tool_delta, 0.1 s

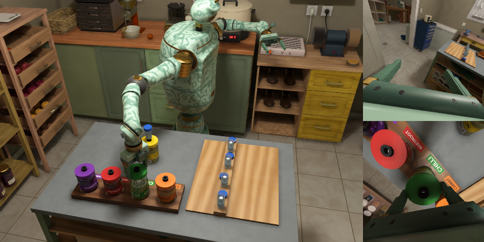R -216 958 1010, -2 100 1, 67 1 74, 82. L 559 859 1959, 27 34 -90, -96 -1 -29, 110. Base. Camera 1125, -2 58 82, 100 3 0

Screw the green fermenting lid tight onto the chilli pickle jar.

R500501512499499499490 L500500500 B500500500
